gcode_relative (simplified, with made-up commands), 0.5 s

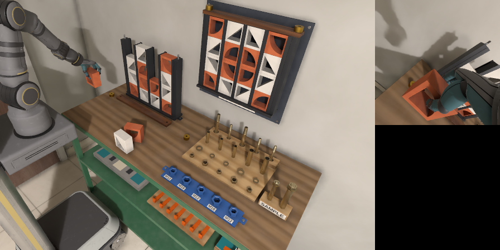R 444 149 968, 10 -6 -99, 99 -8 10, 23, tips 13 22 104, 18 53 105, 4 61 105. Base. Camera -175 -941 1599, 63 46 -63, 62 -78 4

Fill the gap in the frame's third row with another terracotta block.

G91 G1 X33.9 Y-73.6 Z82.5 A-0.2 B-0.3 C0.3 S8.1
